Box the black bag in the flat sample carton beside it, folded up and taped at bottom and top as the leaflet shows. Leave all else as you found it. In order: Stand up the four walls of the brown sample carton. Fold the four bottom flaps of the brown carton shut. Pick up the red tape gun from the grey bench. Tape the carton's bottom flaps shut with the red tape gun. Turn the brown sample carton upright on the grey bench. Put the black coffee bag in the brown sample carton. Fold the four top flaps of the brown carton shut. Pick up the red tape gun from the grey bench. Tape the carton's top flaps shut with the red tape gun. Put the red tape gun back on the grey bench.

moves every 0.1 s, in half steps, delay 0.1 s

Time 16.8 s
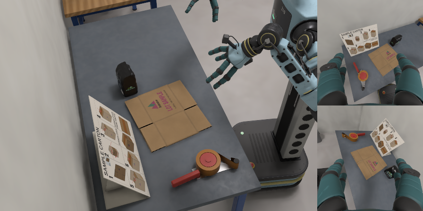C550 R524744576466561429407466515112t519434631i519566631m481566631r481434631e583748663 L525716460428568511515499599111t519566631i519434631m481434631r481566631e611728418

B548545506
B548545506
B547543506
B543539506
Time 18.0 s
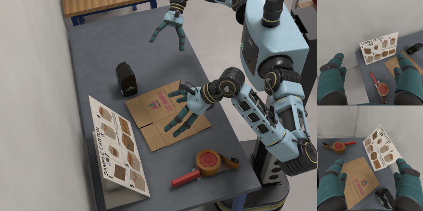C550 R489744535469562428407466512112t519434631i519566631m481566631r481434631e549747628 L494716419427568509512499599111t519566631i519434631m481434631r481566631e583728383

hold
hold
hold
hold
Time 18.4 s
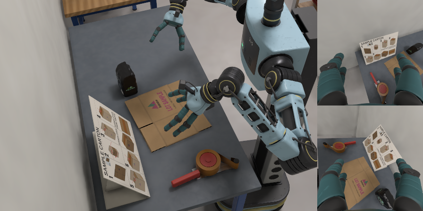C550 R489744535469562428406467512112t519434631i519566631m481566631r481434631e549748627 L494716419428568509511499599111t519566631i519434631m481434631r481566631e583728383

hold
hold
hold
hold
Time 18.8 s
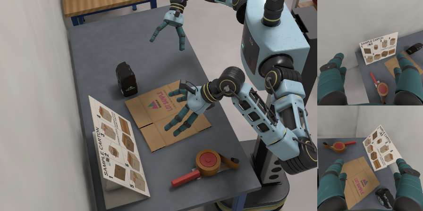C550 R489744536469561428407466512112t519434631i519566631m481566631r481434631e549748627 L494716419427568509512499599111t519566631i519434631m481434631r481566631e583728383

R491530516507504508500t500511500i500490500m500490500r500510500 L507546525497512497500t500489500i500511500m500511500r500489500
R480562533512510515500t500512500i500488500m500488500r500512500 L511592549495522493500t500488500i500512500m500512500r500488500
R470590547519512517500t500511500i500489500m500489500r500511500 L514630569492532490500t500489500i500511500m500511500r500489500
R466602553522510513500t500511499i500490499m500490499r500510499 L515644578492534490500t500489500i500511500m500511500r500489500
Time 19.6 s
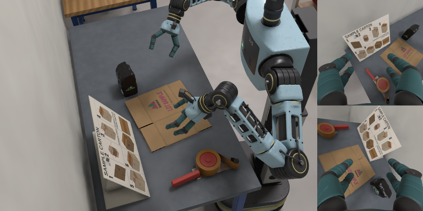C550 R482764545459568439411457512078t519454631i519548631m481548631r481452631e557747631 L496744434436574521534503594077t519546631i519453631m481453631r481547631e582750388

R469612543526492489500 L516652581492538488500t500500499i500500499m500500499r500500499
R470614540524488485500t500508499i500488499m500488499r500512499 L516652581493538487500t500502499i500497499m500497499r500503499
R471614538523484481500t500499500i500500499m500500499r500500499 L516652581493538487500
R473614537522482479500t500498500i500502500m500502500r500498500 L516652581493538487500t500499500
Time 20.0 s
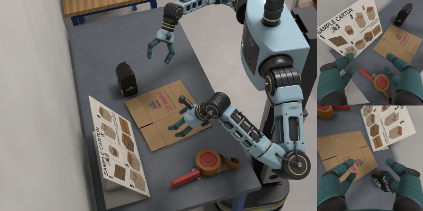C550 R477782552465577447408460503066t519459631i519541631m481541631r481459631e555751628 L499768447446579529553505585071t519544631i519457631m481457631r481543631e586756391

R474616535519478476500 L516652581492538488500
R476616534517476477500i500503500m500503500r500497500 L516652581492538488500
R475616532515474476500 L516652581492538488500
R475616532514472474500 L516652581492538488500
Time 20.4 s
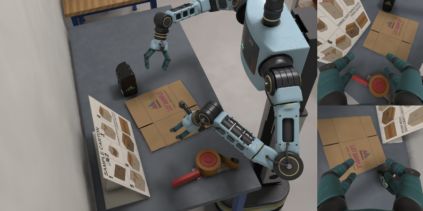C550 R472800558480586453405472489069t519457631i519542631m481542631r481458631e549758622 L501792459457583536569504573069t519543631i519457631m481457631r481543631e584763396

R475618530511470473500 L516652581492538488500
R475618530510468473500 L516652581492538490500
R475618530507466472500 L514652582492538490500
R478612527508466474500 L515644578492536490500
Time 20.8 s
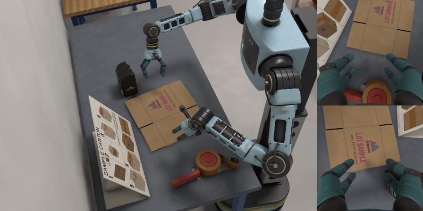C550 R468819563501590456405487473069t519457631i519543631m481543631r481457631e540763612 L503816472470587539582502557069t519543631i519457631m481457631r481543631e580773405

R486580520506474481500 L512606557493526492500
L507562531494516496500
R499516504
hold
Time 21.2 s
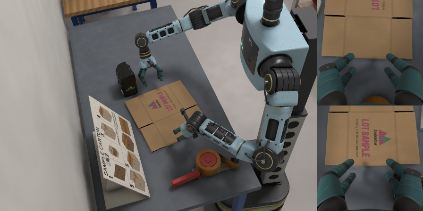C550 R465834567518590459409500458069t519457631i519543631m481543631r481457631e529764600 L505834482481590540590500543069t519543631i519457631m481457631r481543631e576779414

hold
hold
R506518498500500500500 L502518506
R510536499 L504536511
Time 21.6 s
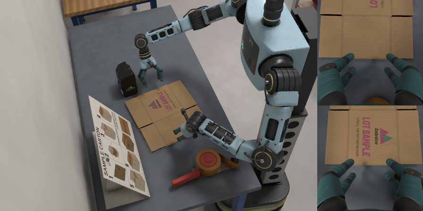C550 R465834567518590460410500457069t519457631i519543631m481543631r481457631e529764599 L505835483481590540591500542069t519543631i519457631m481457631r481543631e576779414

R510548499 L504548511
R508548499 L505550507
R504544499 L503544503
R504536499 L502538499
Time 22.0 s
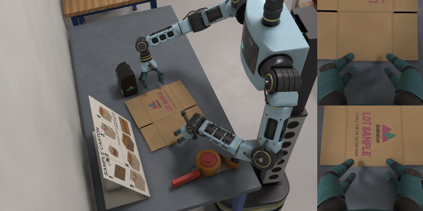C550 R466840567519590460410500457069t519457631i519543631m481543631r481457631e528765596 L505841484482590540591500542069t519543631i519457631m481457631r481543631e576781417

R504524499 L502524499
L502512499
hold
hold
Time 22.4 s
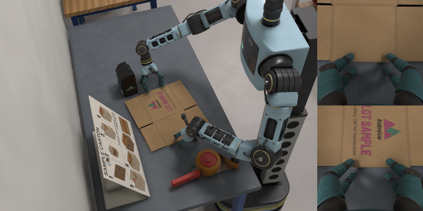C550 R466845567519590460410500457069t519457631i519543631m481543631r481457631e527766593 L505846484482590540591500542069t519543631i519457631m481457631r481543631e576782418

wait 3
Lr500501500
R502496499 Lm500500501r500501501
hold
hold
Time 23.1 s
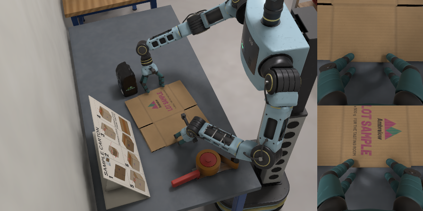C550 R467845567519590460410500457069t519457631i519543631m481543631r481457631e527766593 L505846485482590539591500542069t519543631i519457631m481457631r481543631e576782418

hold
R504498494500502500500 L495502504
R507498491 L491502510500502500500r500502500
R510498486 L486502515
R511498483500502500500 L488502519m500499500
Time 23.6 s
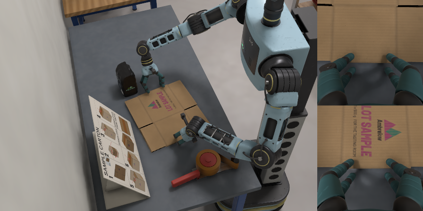C550 R467845566518590460409500458069t519457631i519543631m481543631r481457631e528766593 L504846485482590539591500542069t519543631i519457631m481457632r481544631e575782418

R511498483 L491502518
R509498484 L495502515r500499500
R508498487 L496502512
R507498489 L498500511r500498500
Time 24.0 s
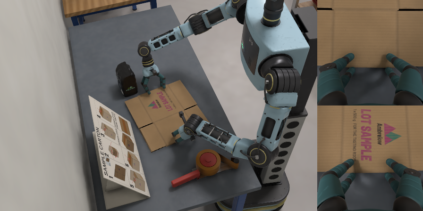C550 R468845564518590461409500459069t519457631i519543631m481543631r481457631e529768595 L503846487482590539591500542069t519543631i519457631m481456631r481545631e573783421

hold
L498500511r500497500
hold
hold
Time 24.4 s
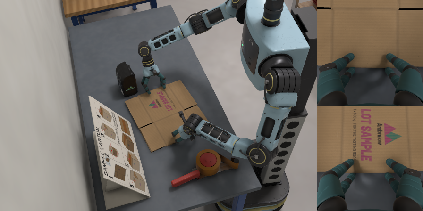C550 R468845564518590461409500459069t519457631i519543631m481543631r481457631e530768595 L503846488482591538591500541069t519543631i519457631m481456631r481544631e573783421

R506498487 L497496510505500502500m500501499r500497500
R506492487495500498500 L497492510507500502500
R505484490492500496500 L497482510510500503500m500502500r500496501
R507474489490500495500 L499470509510500505500
R507460491485500495500 L500456506515500507500
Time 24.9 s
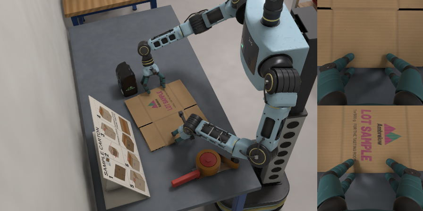C550 R468843564518590460409500459069t519457631i519543631m481543631r481457631e530767596 L503845488482590540591500541069t519543631i519457631m481456630r481544631e573783421

R506444492480500490500 L500442506521500512500m500503501
R504424494472500487500 L499420504531500515500
R502406495464500483500r500501501 L501402504536500517500
R502392495459500481500m500499501 L501388502541500519500m500504500r500496500
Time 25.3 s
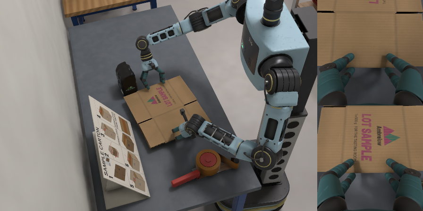C550 R468832565523583450409500459069t519457631i519543631m481543631r481457631e529765598 L503834487477583551591500541069t519543631i519457631m481455631r481544631e577780415

R502386495457498481500 L503382501543500521500
R504384494457498481500r500501501 L503380501543500521500
R506388494457500481500 L502384499543500519500m500505501r500495501
R521416482457506481500 L503412480542506517500
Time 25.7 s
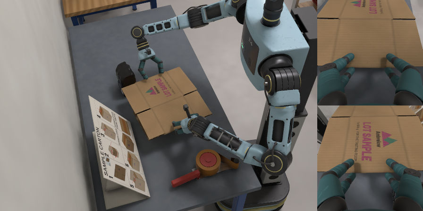C550 R468817565529571436409500459069t519457631i519543631m481543631r481457631e527762599 L503819486471570565591500541069t519543631i519457631m481455631r481544631e582776408

R539448467457512481500e529518517 L502446459542512517500m500505501
R554476455458516483500 L500474441542518517500m500506501
R560490449456520484500 L499488430542520517500
R565496449455520486500 L497494425544520516500m500507501
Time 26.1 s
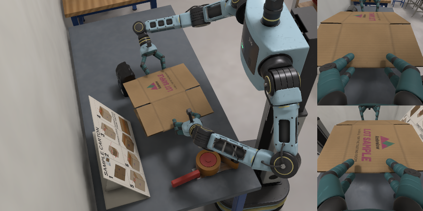C550 R472808561530553421406500465069t519457631i519543631m481542631r481456631e530763602 L504810480471553579594499535069t519543631i519457631m481455631r481543631e587770402

R565500449455522486500r500502500 L497496425545520514500
R565500449455520488500 L497498427545520514500
R561500451458520489500r500502500 L497496431545518512500m500506500
R546500462468514492500 L498496452533514509500
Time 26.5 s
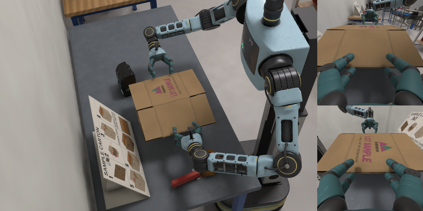C550 R481808554523533408403500476069t519457631i519543631m481543631r481457631e542771605 L503810467478533592597500524069t519543631i519457631m481457631r481542632e589772404

R530500477 L500496475521508505500r500497500
hold
Rm500499500 Lm500502500
R506498494496500499500 Lm500501500r500497500
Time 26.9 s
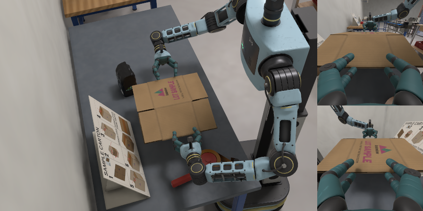C550 R485808551519523404402500481069t519457631i519543631m481544631r481457631e549775605 L503809462481522596598500519069t519543631i519457631m481460631r481542631e587774406

hold
R504498492m500499500 Lm500500501
R504502492 L502496506503500501500m500499500r500498500
R502512493494500500500m500498500 L500490506505500502500
R504522492491500499500 L501484508510500503500m500499500
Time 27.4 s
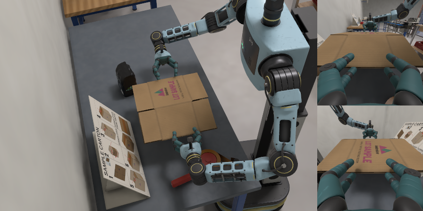C550 R486808551519522404402500481069t519457631i519543631m481544631r481457631e549775605 L503809462481522596598500519069t519543631i519457631m481459631r481542631e587774406

R504522488491500499500 L500482513510500503500m500499500
R506518481 L500484517510500503500m500498500
R508512474 L498488524509500501500r500500501
R509508471 L497490529509498501500
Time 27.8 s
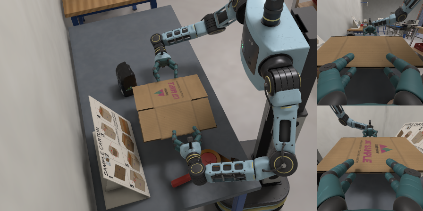C550 R486811551519519404402500481069t519457631i519543631m481544631r481457631e548776603 L503807462481518597598500519069t519543631i519457631m481459631r481541631e587775407

R510508469496500499500m500498500 L496490531509498501500m500498501
R509508467494500500500 L495490534510498503500
R510508462494500500500m500498500 L494490538m500498500r500501500
R511508458493500498500 L494490543m500498500
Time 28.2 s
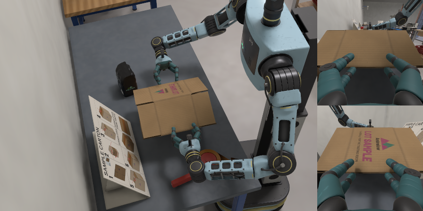C550 R487812547519517403402500481069t519457631i519543631m481543631r481457631e548777601 L502806466481514597598500519069t519543631i519457631m481458632r481542631e586776409

R511508454493500498500 L493488547503500501500
R512508449491500499500m500498501 L493488551m500498500
R512504445491500499500 L492484556
R513498442 L491480558e486506509
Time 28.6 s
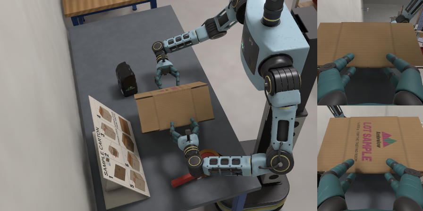C550 R488814540519514403402500481069t519457631i519543631m481543631r481457631e549779598 L501805472481512597598500519069t519543631i519457631m481457631r481542631e585778411

R515490442493500498500 L492472560
R515482442494500500500 L491466558r500501500
R514482444r500500501 L492466556
R514484449r500499500 L493472551
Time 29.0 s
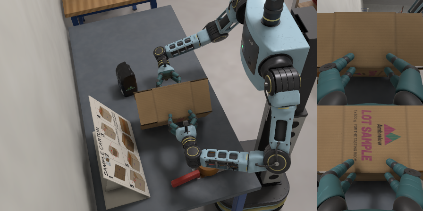C550 R489813532519510402402500481069t519457631i519543631m481543631r481458631e551781595 L499801481481512597598500519069t519543631i519457631m481457631r481543631e583779412

R510490462m500498500 L496482537
L497488522r500501500
Lr500501501
Rm500499500
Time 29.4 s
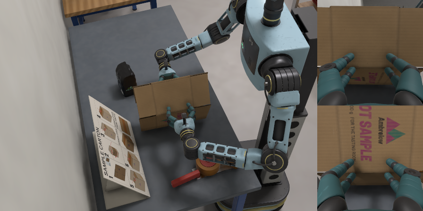C550 R490811526519510402402500481069t519457631i519543631m481542631r481457631e552782594 L498798487481513597598500519069t519543631i519457631m481457631r481543631e582779413

Lm500499500
Lr500500501
R506492487497500497500 L501498510502500499500
R510470481499500485500 L499478504504500486500r500499501
